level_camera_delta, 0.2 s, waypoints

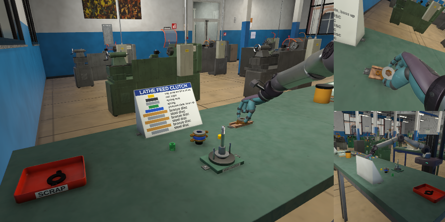R 346 362 925, -32 95 -7, -27 -2 96, 25, tips 15 19 124, 15 74 125, 6 45 62, -10 43 56, -22 41 51. Base. Camera 395, -1 32 95, 100 3 0

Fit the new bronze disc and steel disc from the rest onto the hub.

R500505500500500500485t501517496i502483497m500500500r500500500l500500500 B500500500
